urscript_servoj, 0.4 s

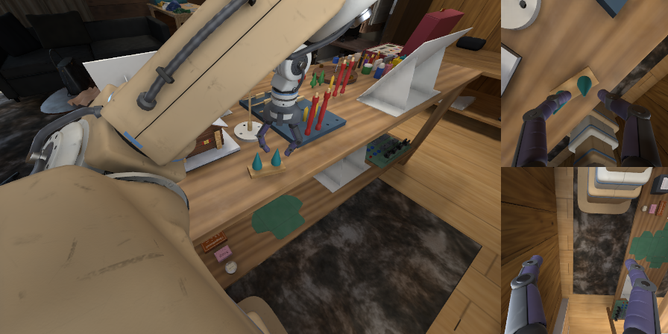R joints 144 19 -107 99 -83 45 76, 366 -178 211, 0 0 -100, 0 100 0, 126, tips 0 -74 146, 0 74 147. L joints 134 -17 125 106 59 30 -46, 395 377 79, 0 0 -100, 64 -77 0, 41, tips 0 29 146, 0 -29 146. Torso joints 347. Base. Head 55 45. Camera 87 67 443, 40 58 -71, 82 -57 0
servoj([2.5068, 0.3262, -1.8748, 1.7301, -1.4556, 0.7897, 1.3242]) # right
rq_move(0) # right
set_thumb([0.000, -0.074, 0.146]) # right
set_index([0.000, 0.074, 0.147]) # right
servoj([2.3346, -0.3005, 2.1808, 1.8517, 1.0303, 0.5210, -0.7955]) # left
rq_move(172) # left
set_thumb([0.000, 0.029, 0.146]) # left
set_index([0.000, -0.029, 0.146]) # left
set_torso([0.347])
set_base([0.000, 0.000, 0.0000])
set_head([0.9610, 0.7863])

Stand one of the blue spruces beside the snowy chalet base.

servoj([2.5065, 0.3255, -1.8755, 1.7291, -1.4555, 0.7897, 1.3234]) # right
servoj([2.3202, -0.2967, 2.1811, 1.8524, 1.0259, 0.5048, -0.7987]) # left
